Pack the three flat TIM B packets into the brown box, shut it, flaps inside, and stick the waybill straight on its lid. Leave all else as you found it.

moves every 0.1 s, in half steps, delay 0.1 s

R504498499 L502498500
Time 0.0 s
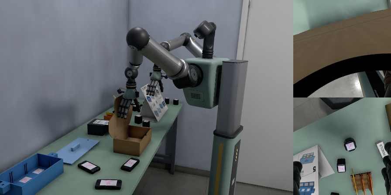C513 R522586650500600500441500419126t500425645i523574647m500574647r477574647e578494699 L484602574501600500559500581126t500576645i523426647m500426647r477426647e495498508

R504494499 L504492499
R502480502e500482500 L504478499e498480502
R502462502e498464500 L504462501e497462505
R504452499e498456500 L502452502e499454504
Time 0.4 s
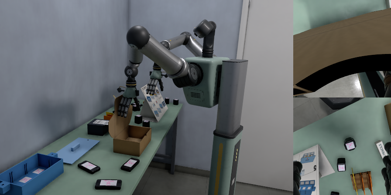C513 R522583650500600500441500419126t500425645i523574647m500574647r477574647e578492699 L484599574501600500559500581126t500576645i523426647m500426647r477426647e495496508

R504450499e500458500 L504450499e500456502
R504454501e500458500 L504454499e500458502
R502466502e496464501 L502466500e495462507
Re494480501 L502484500e493478507
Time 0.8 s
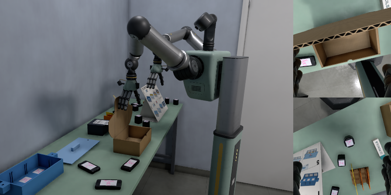C513 R522573650500600500441500419126t500425645i523574647m500574647r477574647e578483699 L484589574501600500559500581126t500576645i523426647m500426647r477426647e495486507

hold
R504500499
hold
hold
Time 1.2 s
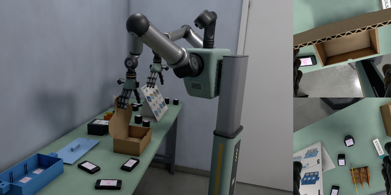C513 R522572650500600500441500419126t500425645i523574647m500574647r477574647e577480699 L484588574501600500559500581126t500576645i523426647m500426647r477426647e494484508

R488486514499514504500t500501500i500499500m500499500r500499500e508494501 L508474499t500498500i500502500m500502500r500502500
R466474530497530509500t500505500i500495500m500495500r500495500e518482497 L510450498t500495500i500505500m500505500r500505500
R450464544496542513500t500508500i500492500m500492500r500492500e518484499 L510436496t500492500i500508500m500508500r500508500
R436458556494552515500t500510500i500490500m500490500r500490500e511496506 L509430495t500490500i500509500m500509500r500509500
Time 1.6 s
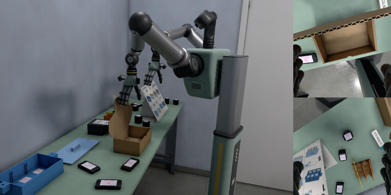C513 R517568654496600499430496429124t500428645i523570647m500570647r477570647e580478698 L485582574501600500559500581125t500572645i523430647m500430647r477430647e497482506

R427462564495560517500t500510500i500490500m500490500r500490500e502508510 L509430493t500490500i500510500m500510500r500510500
R425470564495560517500t500508500i500490500m500490500r500490500e493512507 L507434491t500491500i500510500m500510500r500510500
R425478564495560517500t500507499i500490499m500490499r500490499e488516504 L508434485t500493500i500511500m500511500r500511500e547466489
R425482566495562517500t500506499i500489499m500489499r500489499e482518501 L507434481t500494500i500511500m500511500r500511500e553462490
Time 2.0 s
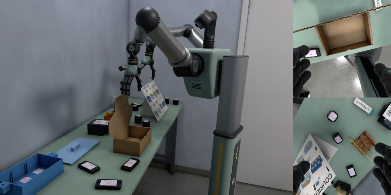C513 R499561668483599499407484466101t500439646i523557647m500557647r477557647e581479700 L486567572500600500559499581101t500561646i523442647m500442647r477442647e504478501

R427488566495560517500t500506500i500491500m500491500r500491500e475520498 L507444483t500494500i500510500m500510500r500510500e541474492
R425488566495560517500t500507499i500496500m500496500r500496500e469522493 L506456487t500493500i500504500m500504500r500504500e532478497
R429492562497556517500t500508499i500497500m500497500r500497500e466522487 L505476491t500492499i500503500m500503500r500503500e521484503
R436494555498550514500t500501500i500497500m500497500r500497500e465520485 Lt500501500e507490505
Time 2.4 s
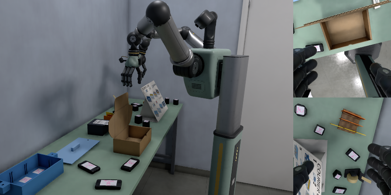C513 R482558682472596504405472512085t500446645i523548646m500548646r477548646e576483699 L487556568500600500559500581085t500554646i523452647m500452647r477452647e515472499

R454496540498538510500t500509501i500492500m500492500r500492500e472516486 Lt500492500i500507500m500507500r500507500
R471496525499524508500t500501500i500499500m500499500r500499500 Lt500500499i500501500m500501500r500501500
R490496512501512506500t500504500 Lt500496500
R500496502i500503500m500503500r500503500
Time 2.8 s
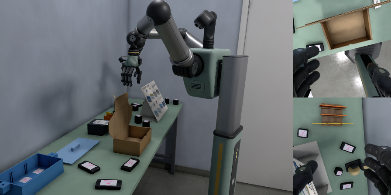C513 R472558690468594510413466536075t500451645i523544646m500544646r477544646e570486696 L486556568501600500559500581077t500550645i523455647m500455647r477455647e516471499

Lt500498500
hold
hold
hold
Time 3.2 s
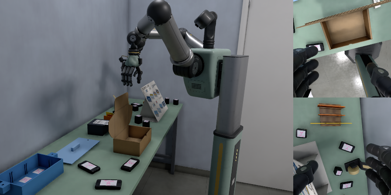C513 R472557690467594511413465536077t500452645i523546646m500546646r477546646e570486696 L487556568501600500559500581077t500549645i523454647m500454647r477454647e516471499

hold
R506498499 L504496501
hold
hold
R504498501
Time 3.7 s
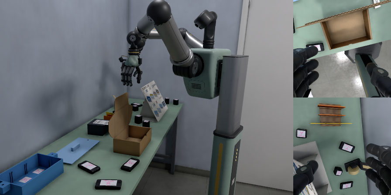C513 R472557690467594511413465536077t500452645i523546646m500546646r477546646e570486697 L487556568501600500559500581077t500549645i523454647m500454647r477454647e516471499

hold
R515500504500494498500
R534502511501484496500
R559502525505472493500
R584504535508458489500
